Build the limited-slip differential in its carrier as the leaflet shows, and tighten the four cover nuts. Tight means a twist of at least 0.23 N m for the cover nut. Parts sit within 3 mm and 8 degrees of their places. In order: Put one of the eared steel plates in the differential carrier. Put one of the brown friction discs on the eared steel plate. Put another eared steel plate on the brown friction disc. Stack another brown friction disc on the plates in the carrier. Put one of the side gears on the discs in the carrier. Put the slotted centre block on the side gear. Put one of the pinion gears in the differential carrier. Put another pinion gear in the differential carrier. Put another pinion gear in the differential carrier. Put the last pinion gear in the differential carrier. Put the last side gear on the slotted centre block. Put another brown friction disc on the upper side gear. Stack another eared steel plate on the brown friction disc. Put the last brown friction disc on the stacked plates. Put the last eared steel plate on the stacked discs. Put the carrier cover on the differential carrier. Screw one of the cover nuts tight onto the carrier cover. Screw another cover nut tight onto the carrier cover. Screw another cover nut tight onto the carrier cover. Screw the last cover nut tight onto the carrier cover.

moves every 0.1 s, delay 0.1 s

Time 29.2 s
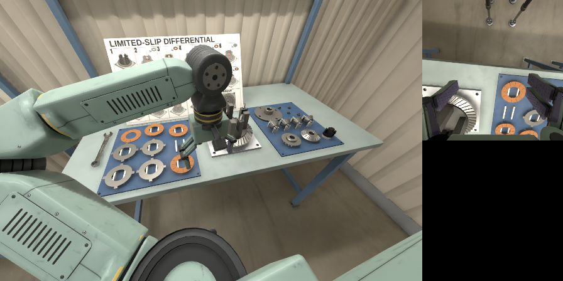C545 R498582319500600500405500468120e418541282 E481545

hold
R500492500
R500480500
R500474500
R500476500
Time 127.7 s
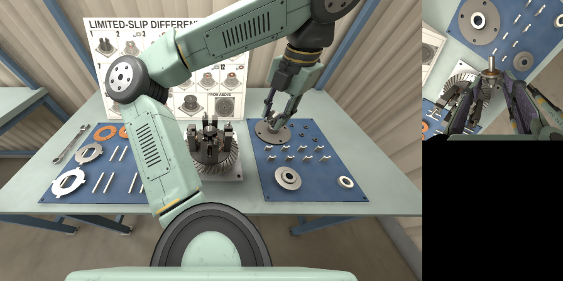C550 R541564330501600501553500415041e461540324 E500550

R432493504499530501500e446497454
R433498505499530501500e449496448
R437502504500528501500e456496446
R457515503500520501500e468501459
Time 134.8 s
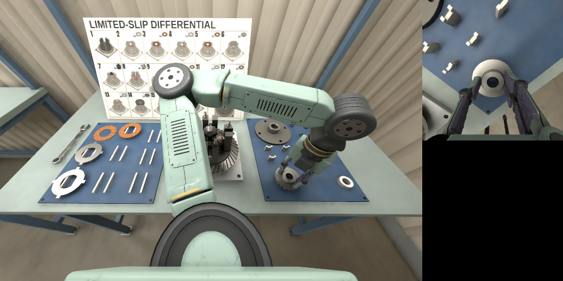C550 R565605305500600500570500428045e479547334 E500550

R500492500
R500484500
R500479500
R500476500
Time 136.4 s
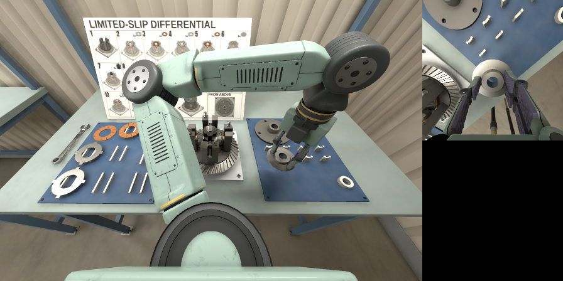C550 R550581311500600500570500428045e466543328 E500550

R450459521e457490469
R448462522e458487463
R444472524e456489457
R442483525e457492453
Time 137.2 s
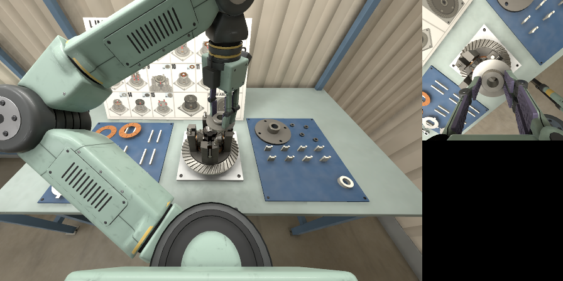C550 R504563330500600500570500428045e431538296 E500550

R487518506e491508491
R496514502e495501492
R500506500e498498495
Re499498498
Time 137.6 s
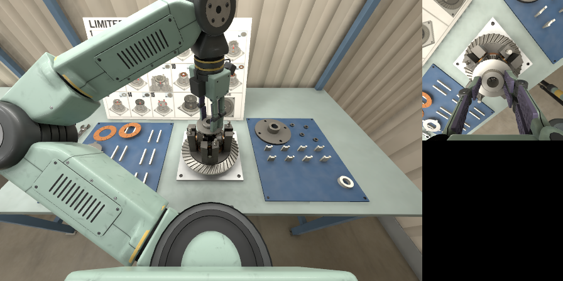C550 R499570333500600500570500428045e426541290 E500550

R500499500
hold
R500499500
R500503500
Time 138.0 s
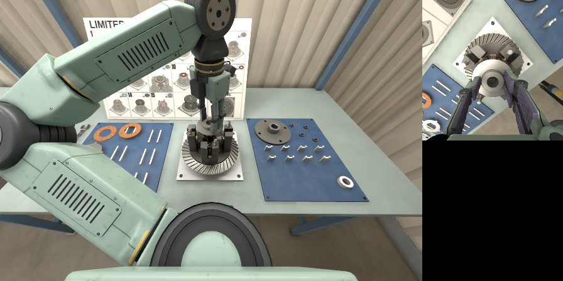C550 R499571333500600500570500428045e426541290 E500550

R500508500
R500511500
R500513500
R500512500
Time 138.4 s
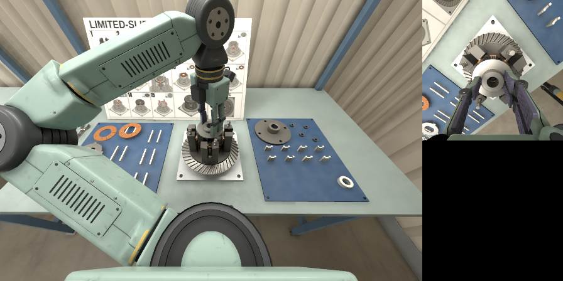C550 R499575333500600500570500428045e425543290 E500550

R500510500
R500506499
R500503500
hold
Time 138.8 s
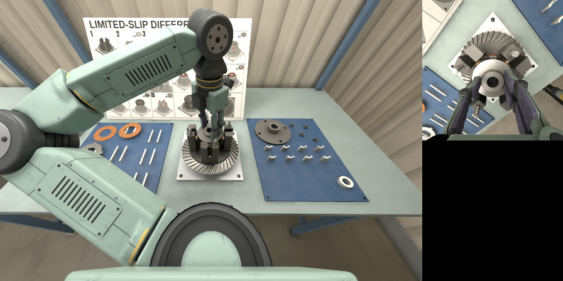C550 R499580333500600500570500428045e424545290 E500550

hold
R500500500500500500510
R500500499500500500509
hold
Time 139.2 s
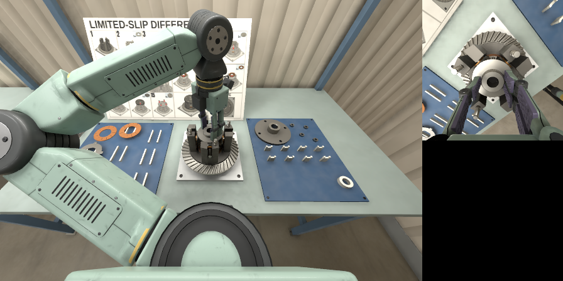C550 R499580333500600500570500428047e424546290 E500550

hold
hold
hold
R500486500
R497473501
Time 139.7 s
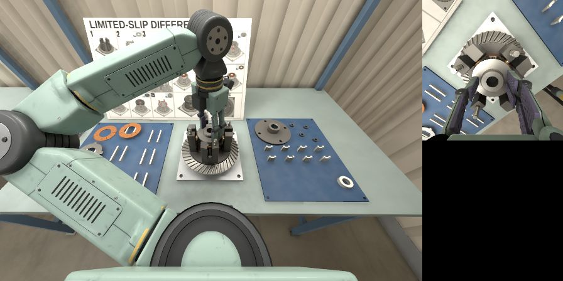C550 R499580333500600500570500428054e424545290 E500550

R485467506
R470471511500500500492e497491485
R455483516e493488471
R445496519e490495469
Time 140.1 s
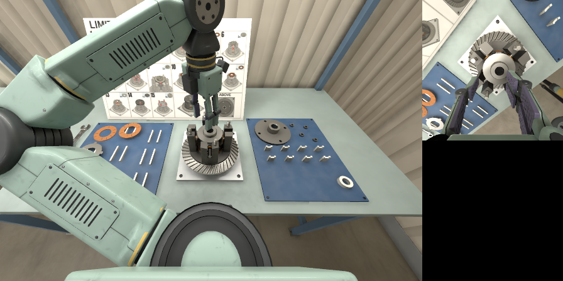C550 R495569334500600500570500428054e424541287 E500550

R441504521e491498471
R439509522e492502477
R442515521e491510486
R443521521e492509488
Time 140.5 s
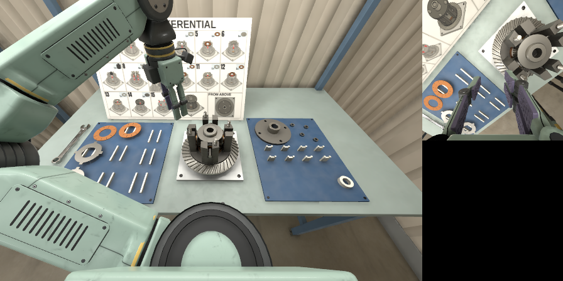C550 R469568344501600500570499428046e421540275 E500550

R444526521e495505488
R445527520e495509493
R446528520
R445529520
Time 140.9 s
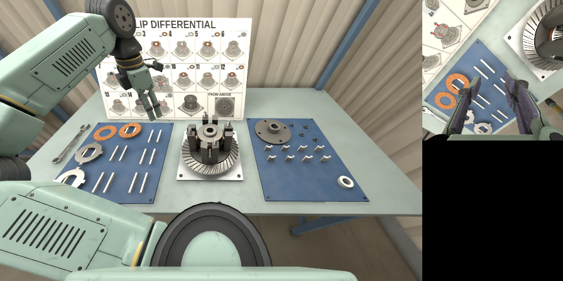C550 R445577352501600500570499428046e418544271 E500550

R446529520
R447528520
R452526518
R459523516
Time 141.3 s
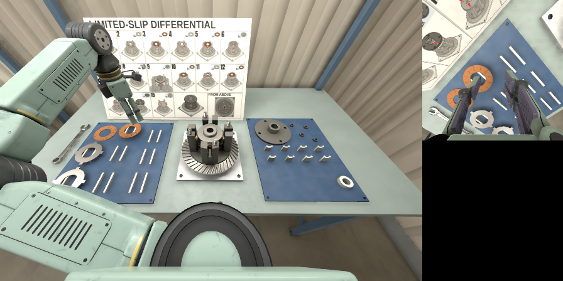C550 R421589361501600500570499428046e416552274 E500550

R469517513
R477512509
R488507505
R497503503
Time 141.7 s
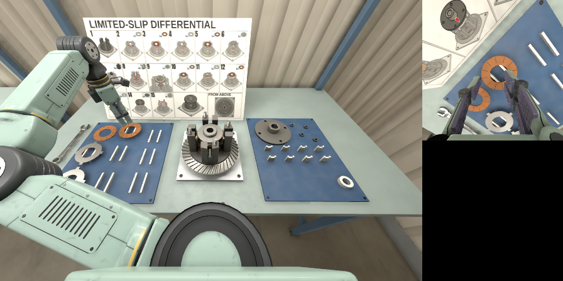C550 R407597366501600500570499428046e416556278 E500550

hold
R500500500
R500501500
R500507500
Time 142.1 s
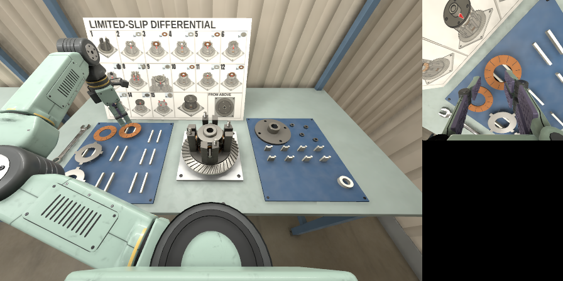C550 R406598366500600500570500428046e416556279 E500550

R500514501
R500517501
R501517500
R501515500
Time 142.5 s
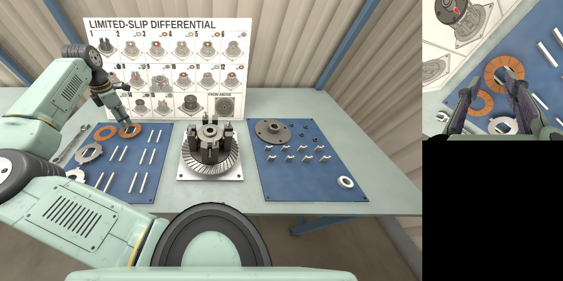C550 R406602367500600500570500428046e416558278 E500550

R500511500
R500507500
hold
R500501500
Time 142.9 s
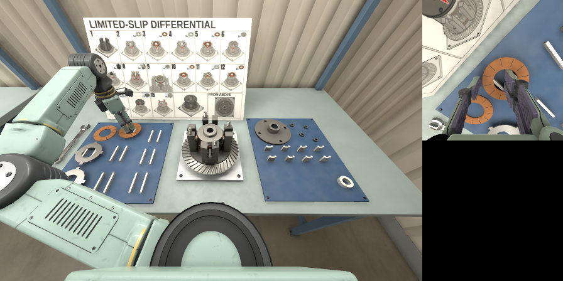C550 R406607367500600500570500428046e415561278 E500550

R500501500500500500486
hold
hold
hold
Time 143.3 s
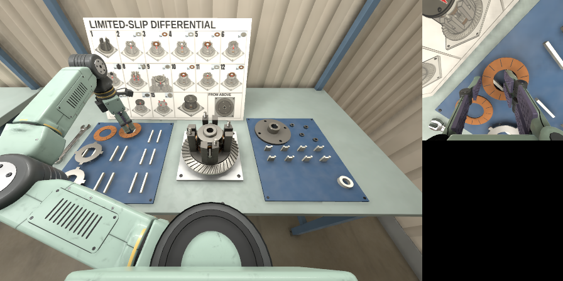C550 R406607367500600500570500428041e415561278 E500550

hold
R499501501500499500494
hold
R500498500
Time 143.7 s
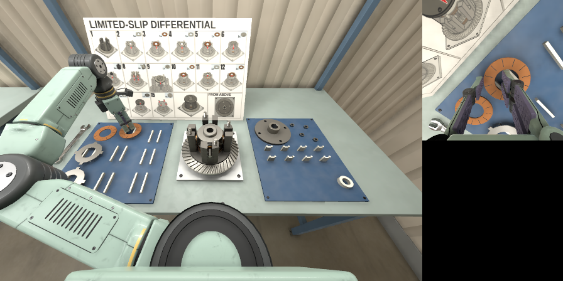C550 R406607367500600500570500428036e415561278 E500550

R500494500
R500486500
R500482500
R500486500
